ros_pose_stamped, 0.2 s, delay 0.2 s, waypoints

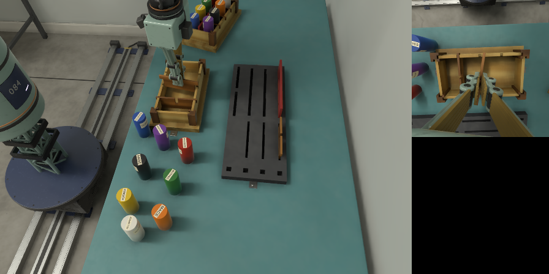R 740 13 79, 0 0 -100, 16 99 0, 4. Camera 968 -684 775, -13 56 -82, 99 14 -5
pose: {position: {x: 0.7405, y: 0.0125, z: 0.0790}, orientation: {x: 0.081, y: 0.997, z: 0.001, w: 0.002}}
gripper: {position: 0.0038}

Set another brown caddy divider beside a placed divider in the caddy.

pose: {position: {x: 0.7411, y: 0.0126, z: 0.0718}, orientation: {x: -0.002, y: 1.000, z: 0.001, w: 0.002}}
gripper: {position: 0.0003}
